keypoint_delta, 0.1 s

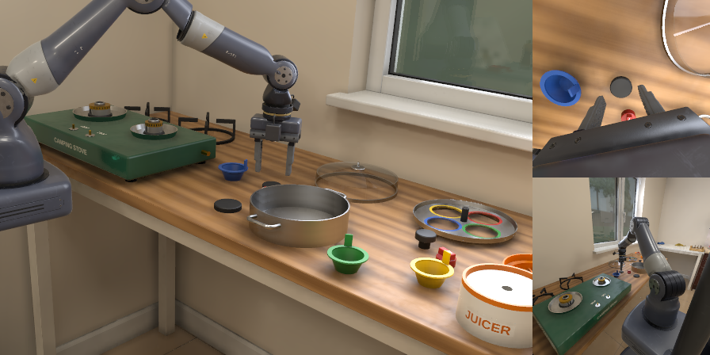R 41 449 1368, 0 100 1, 98 1 -20, 61. Base. Camera 1350, 2 33 94, 100 -5 0

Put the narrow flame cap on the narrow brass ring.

R499500500
